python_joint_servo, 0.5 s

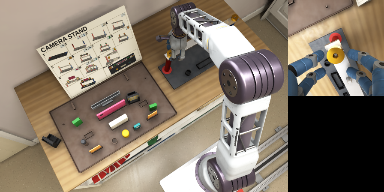R joints 15 23 101 0 55 9, 800 -136 182, 1 0 -100, 92 -40 1, 40, tips 18 -28 147, 18 28 147, -18 27 147, -18 -28 146. Torso joints 420. Camera 418 272 1097, 29 -19 -94, -54 -84 0
arm.servo_j([0.257, 0.407, 1.765, 0.007, 0.959, 0.149])
arm.gripper.move(0.040)
arm.move_thumb(0.018, -0.028, 0.147)
arm.move_index(0.018, 0.028, 0.147)
arm.move_middle(-0.018, 0.027, 0.147)
arm.move_ring(-0.018, -0.028, 0.146)
torso.move(0.420)

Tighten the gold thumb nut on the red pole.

arm.servo_j([0.241, 0.445, 1.703, 0.004, 0.986, -0.956])
arm.move_index(0.018, 0.029, 0.147)
arm.move_ring(-0.018, -0.027, 0.147)
